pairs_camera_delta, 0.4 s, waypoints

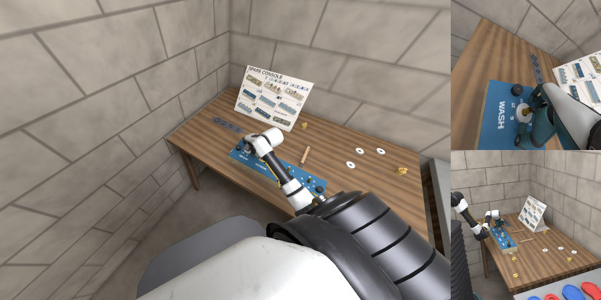R 125 2 810, 0 61 79, -44 -71 55, 28, tips 16 17 107, 16 77 108, 6 43 71, -10 40 61, -22 41 55. Base. Head -25 52. Camera 704, 0 -61 -79

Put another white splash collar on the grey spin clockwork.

position x=+0 y=-47 z=-60 grip=+2 thumb thumb_x=-1 thumb_y=-1 thumb_z=+0 index index_x=+0 index_y=+2 index_z=+0 middle middle_x=+0 middle_y=+0 middle_z=+3 ring ring_x=+0 ring_y=+0 ring_z=+4 little little_x=+0 little_y=+0 little_z=+2 | head pan=+0.1 tilt=-0.1
